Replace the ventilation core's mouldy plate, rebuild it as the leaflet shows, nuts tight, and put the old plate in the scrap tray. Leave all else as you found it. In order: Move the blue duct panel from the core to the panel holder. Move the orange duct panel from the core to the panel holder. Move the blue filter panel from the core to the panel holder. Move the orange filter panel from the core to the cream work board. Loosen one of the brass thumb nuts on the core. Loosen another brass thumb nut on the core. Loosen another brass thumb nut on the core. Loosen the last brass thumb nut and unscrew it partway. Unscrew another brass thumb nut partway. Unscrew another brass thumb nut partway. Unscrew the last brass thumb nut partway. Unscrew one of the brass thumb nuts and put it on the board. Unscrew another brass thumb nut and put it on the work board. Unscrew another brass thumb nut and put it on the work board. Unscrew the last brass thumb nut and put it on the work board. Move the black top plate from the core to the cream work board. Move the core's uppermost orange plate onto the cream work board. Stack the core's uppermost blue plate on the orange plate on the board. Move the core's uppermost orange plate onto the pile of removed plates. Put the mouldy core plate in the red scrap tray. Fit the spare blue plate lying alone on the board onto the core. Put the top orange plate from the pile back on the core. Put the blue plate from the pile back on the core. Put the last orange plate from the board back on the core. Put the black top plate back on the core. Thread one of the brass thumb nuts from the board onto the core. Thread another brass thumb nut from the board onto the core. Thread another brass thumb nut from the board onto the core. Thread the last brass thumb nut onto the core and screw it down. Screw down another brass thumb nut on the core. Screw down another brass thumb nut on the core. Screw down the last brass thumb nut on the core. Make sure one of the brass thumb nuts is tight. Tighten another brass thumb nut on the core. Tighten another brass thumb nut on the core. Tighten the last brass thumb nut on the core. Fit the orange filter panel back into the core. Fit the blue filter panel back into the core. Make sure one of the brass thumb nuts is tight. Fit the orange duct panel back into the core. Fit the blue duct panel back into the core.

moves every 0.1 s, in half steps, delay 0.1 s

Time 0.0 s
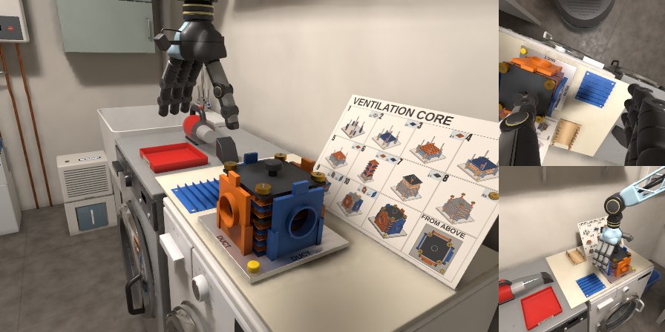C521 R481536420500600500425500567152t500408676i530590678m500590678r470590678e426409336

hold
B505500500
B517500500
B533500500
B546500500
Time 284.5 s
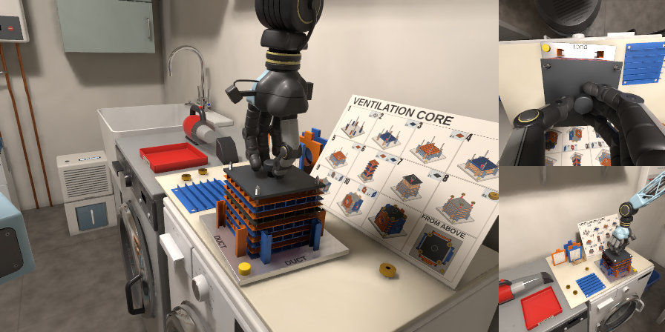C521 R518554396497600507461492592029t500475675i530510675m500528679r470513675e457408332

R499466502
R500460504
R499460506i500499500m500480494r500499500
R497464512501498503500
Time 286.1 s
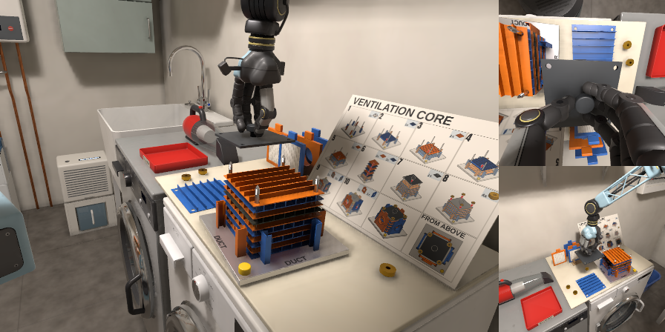C521 R510550448496600507456492589029t500477675i530510675m500530680r470513676e466417355

R486552591501496498500t500511496i500501500m500482495r500501500
R486554591t500510497m500483495
R487554587503498499500t500509497i500501500e529556565
R486552584503496499500m500481494r500501500e526556563
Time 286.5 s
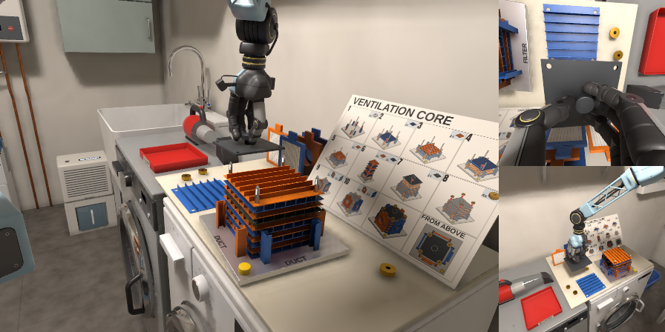C521 R507561467496600506454492589029t500477676i530511675m500530680r470513676e473427371

R489550575
R491546564
R494544547501498498500
R496542535
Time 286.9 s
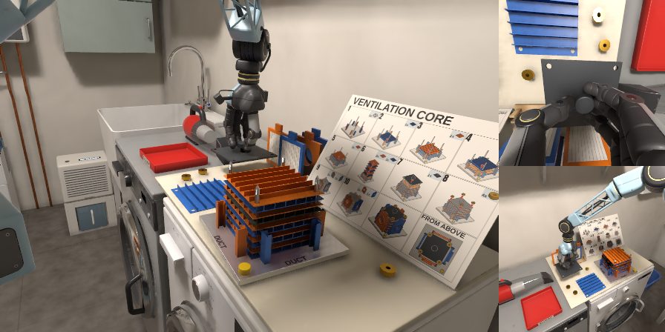C521 R504572483496600506453492588029t500477676i530511676m500529680r470514676e477439385

R496544519
R500546504
R501542498
R501530498
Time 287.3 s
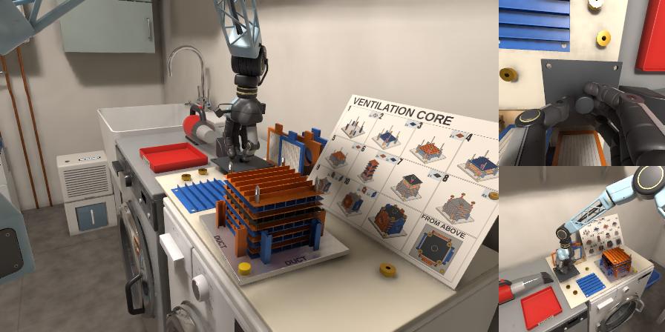C521 R504582486496600506452492587029t500477676i530511676m500529680r470514676e479446391

R498516499
hold
hold
hold
hold
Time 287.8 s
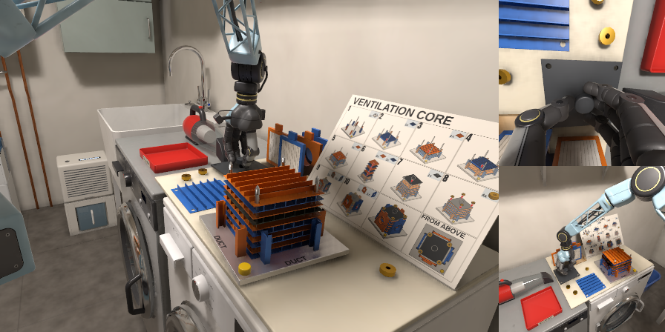C521 R504586486496600507452492587029t500477676i530511676m500529680r470514676e480448392

R501498498502500501500t500510497m500480494
R502500497503500502500
R506500494506500501500
R506500494508500502500
R506500494508502502500
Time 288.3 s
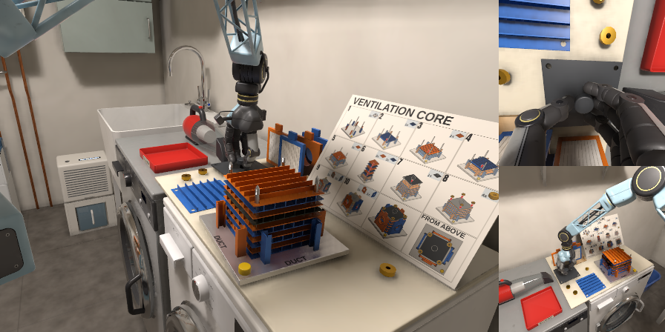C521 R504586486495599509452490587029t500476676i530511676m500529680r470514676e481447391

R505504496
R501508498
R500510500t500509497i500501501m500482495
R500510500
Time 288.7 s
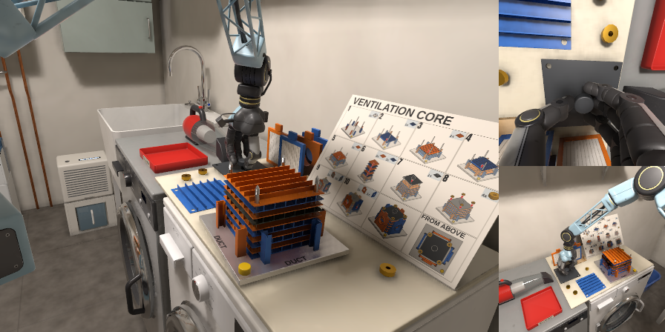C521 R505587485494599513453486587029t500476676i530511676m500529680r470514676e483448388

R500508500r500501500
R498508499m500483495
R500498500t500508498
Rm500484496
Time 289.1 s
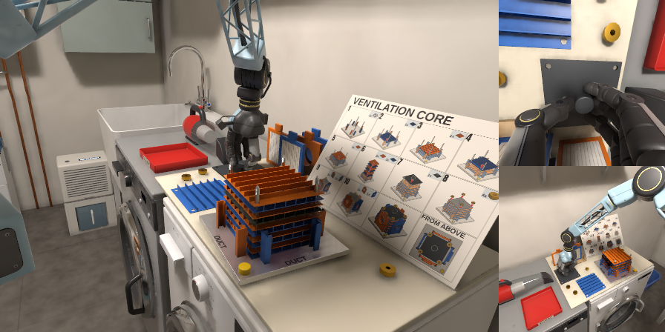C521 R505588485495599513453486587029t500476676i530513677m500529680r470515676e483448389

Rm500483495
Rm500482494
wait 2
R499500497t500505499m500488497
Rt500501500m500497500
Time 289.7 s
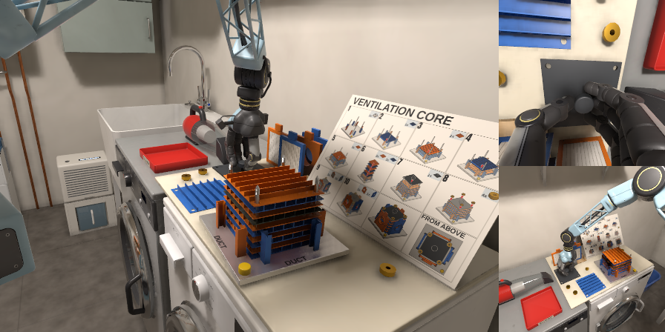C521 R505588485495599512453487587029t500476676i530513677m500529680r470515676e483448389

Rt500499500m500501500
Ri500501500r500501500
Rt500499500i500502500m500500499r500502500
Rt500499500m500500499
Rt500496499i500505500m500503499r500504500
Rt500492499i500511501m500505499r500510501
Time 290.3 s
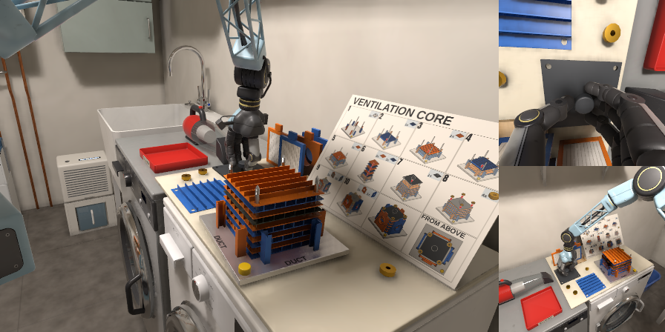C521 R505588485494599513453486587034t500474676i530514677m500531680r470516676e483448389

Rt500490500i500517501m500507499r500514502
Rt500489500i500518501m500508499r500516502
Rt500489500i500516501m500508499r500515501
Rt500488500i500514501m500509500r500514501
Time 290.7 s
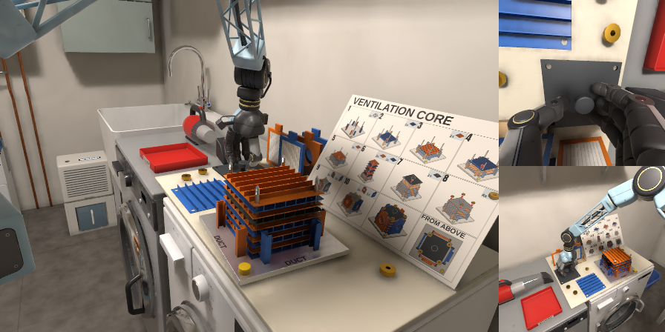C521 R505588485494599513453486587049t500465676i530529678m500538679r470530678e483448389

Rt500488500i500513500m500510500r500513500
Rt500488500i500512500m500511500r500512500
Rt500488500i500512500m500511500r500512500
Rt500488500i500512500m500512500r500512500
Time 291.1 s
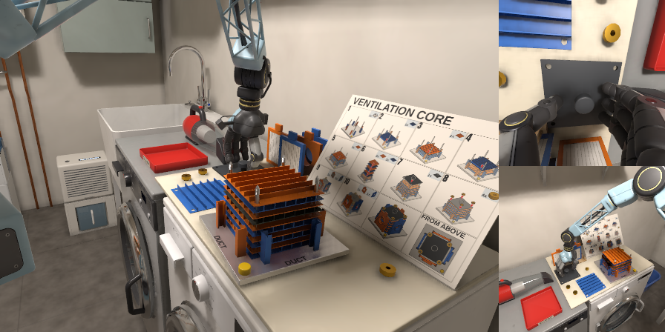C521 R505588485494599513453486587074t500452676i530546678m500549678r470546678e483448389

Rt500487500i500512500m500512500r500512500
Rt500487500i500511500m500512500r500511500
Rt500487500i500511500m500511500r500511500
Rt500488500i500511500m500511500r500511500
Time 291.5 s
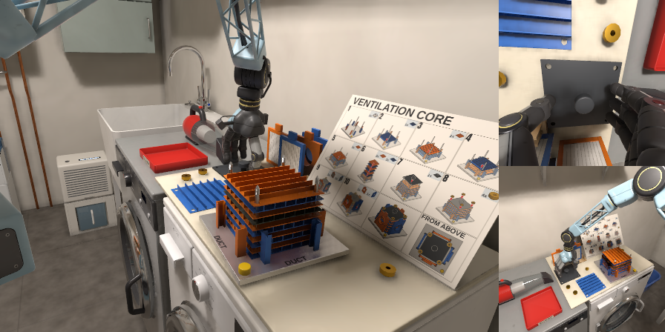C521 R505588485494599513453486587102t500438676i530560678m500564679r470560678e483448389

hold
Rm500503499
Rm500499499
hold
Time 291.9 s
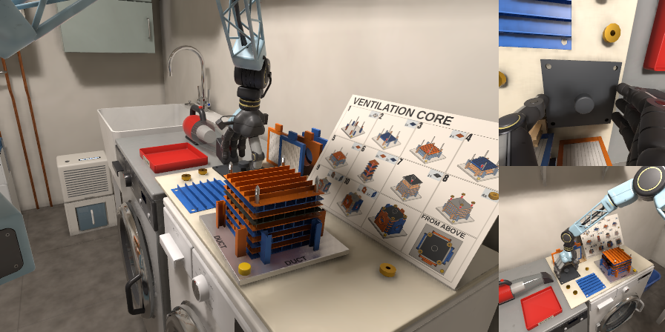C521 R505588485494599513453486587123t500428676i530570679m500574679r470570678e483448389

R500494500m500499500
R500476500
R500458500
R500448496
